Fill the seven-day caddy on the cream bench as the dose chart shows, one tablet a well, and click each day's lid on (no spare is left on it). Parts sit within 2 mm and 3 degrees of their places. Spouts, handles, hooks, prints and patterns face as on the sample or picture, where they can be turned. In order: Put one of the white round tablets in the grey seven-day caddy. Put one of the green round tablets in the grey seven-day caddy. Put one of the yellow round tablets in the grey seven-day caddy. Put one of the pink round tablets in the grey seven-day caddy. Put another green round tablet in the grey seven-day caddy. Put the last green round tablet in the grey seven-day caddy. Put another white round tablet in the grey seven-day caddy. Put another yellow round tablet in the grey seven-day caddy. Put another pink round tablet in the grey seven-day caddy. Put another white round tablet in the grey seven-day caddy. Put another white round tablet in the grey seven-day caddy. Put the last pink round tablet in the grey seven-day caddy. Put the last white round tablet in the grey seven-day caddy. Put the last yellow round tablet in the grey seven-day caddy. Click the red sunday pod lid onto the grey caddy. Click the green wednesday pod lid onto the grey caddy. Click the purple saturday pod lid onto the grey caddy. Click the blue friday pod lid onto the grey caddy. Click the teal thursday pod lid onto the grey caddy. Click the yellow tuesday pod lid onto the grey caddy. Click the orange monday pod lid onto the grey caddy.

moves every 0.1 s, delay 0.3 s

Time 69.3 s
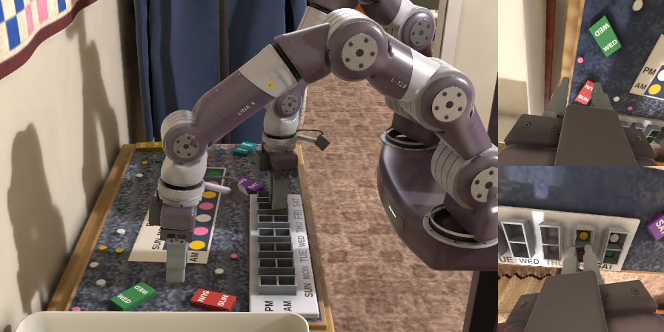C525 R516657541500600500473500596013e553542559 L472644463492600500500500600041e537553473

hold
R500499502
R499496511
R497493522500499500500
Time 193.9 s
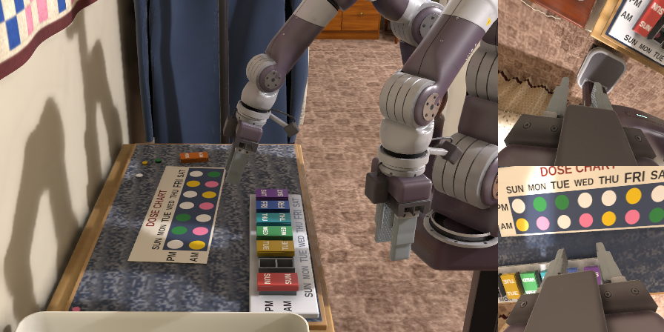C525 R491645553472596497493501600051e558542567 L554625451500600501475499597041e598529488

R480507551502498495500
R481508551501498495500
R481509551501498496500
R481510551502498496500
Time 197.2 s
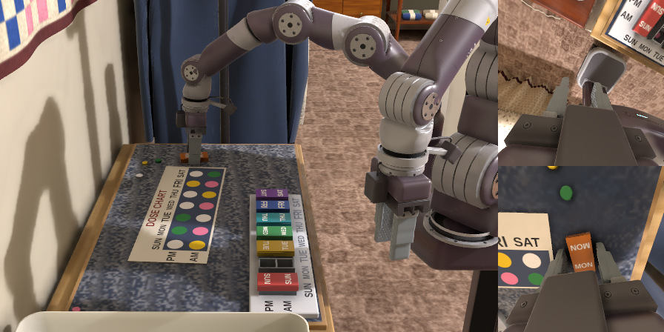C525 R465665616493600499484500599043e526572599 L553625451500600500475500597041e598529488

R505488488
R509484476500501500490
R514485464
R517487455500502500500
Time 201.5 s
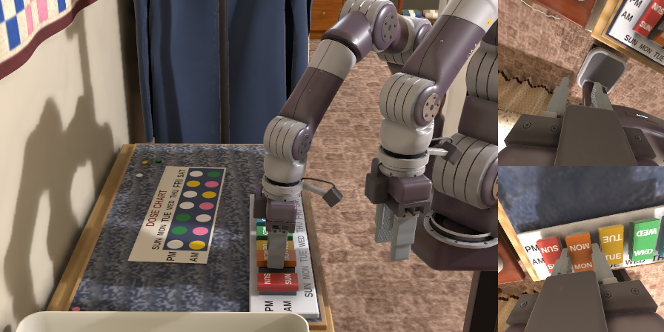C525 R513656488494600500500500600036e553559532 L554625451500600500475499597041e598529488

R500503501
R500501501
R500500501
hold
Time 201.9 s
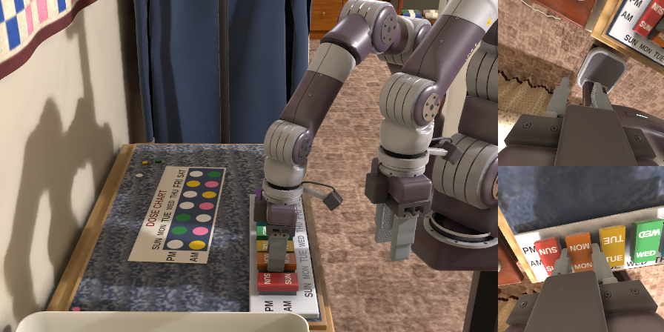C525 R513657489494600500500500600036e553560532 L554625451500600500475500597041e598529488

hold
R501504501
R501509501
R500510501
R500512501
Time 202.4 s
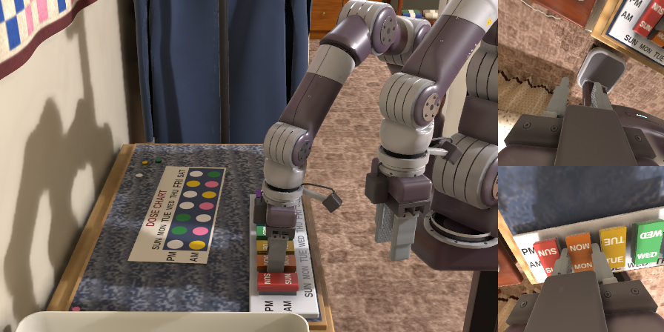C525 R513658489494600500500500600036e553560532 L554625451500600500475500597041e598529488

R500508501500499500500
R500504501
R500502501
R500501501500500500510
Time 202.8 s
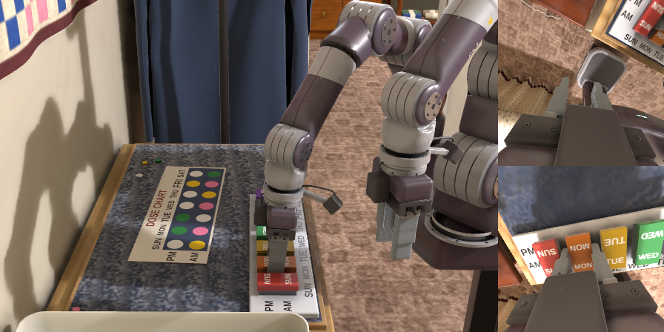C525 R513659488493600500500500600036e552561531 L554625451500600500475500597041e597529487

R500500501500500500508
R500497501
R501486501500498500500
R502474504500497499500
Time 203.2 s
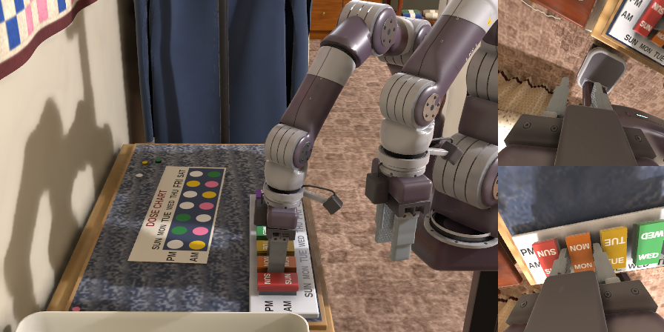C525 R513659489493600500500500600046e553561531 L554625451500600500475499597041e598529488

R503463512500493499500
R504458522500489499536
R507460534500487498500
R509467543501487497500
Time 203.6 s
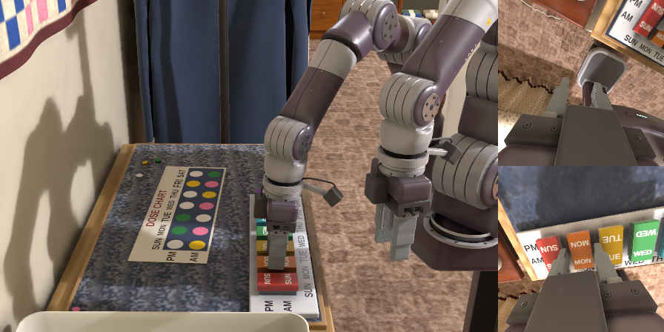C525 R513654489494600500498500600044e554558533 L554625451500600500475499597041e598529488

R510474550501486497500
R510481553501486498500
R510488551501488498500
R509495545502490498500
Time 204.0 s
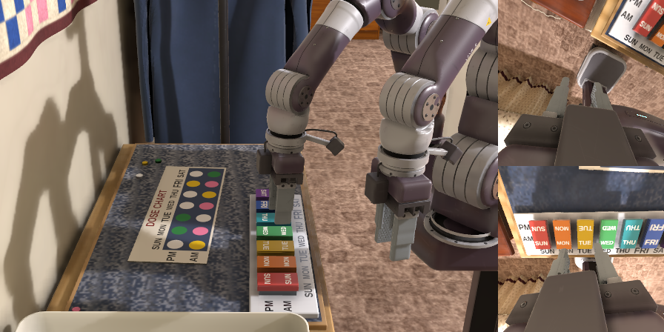C525 R515638502496600499480500598044e560545545 L554625451500600501475499597041e598529488

R507502534502492498500
R505506522502494499500
R502505511
R501502504501499500500
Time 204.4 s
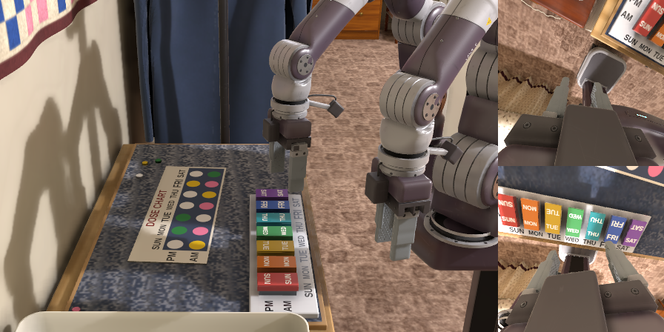C525 R519632523499600498463501593080e567538559 L554625451500600501475499597041e597529488

hold
hold
hold
hold
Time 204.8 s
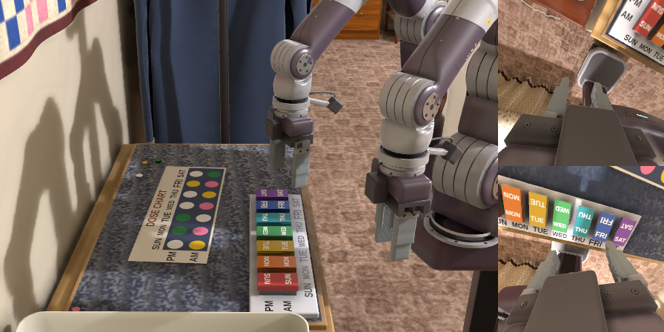C525 R520634528500600500458500591080e568537561 L554625451500600500475500597041e598529488

hold
hold
hold
hold
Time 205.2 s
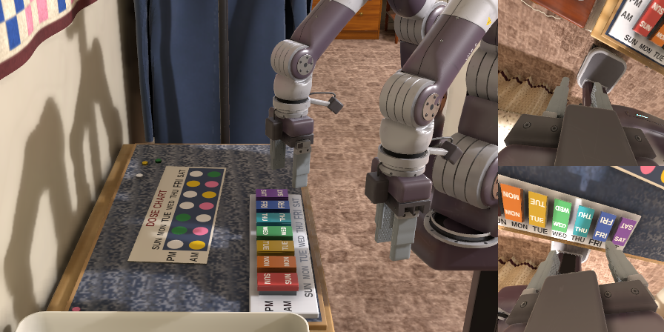C525 R520634528500600500458500591080e568537561 L554625451500600500475500597041e598529488

hold
hold
hold
hold
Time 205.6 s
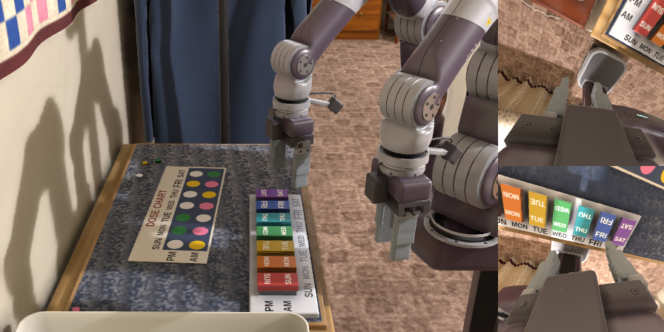C525 R520634528500600500458500591080e568537561 L554625451500600500475500597041e598529488

done
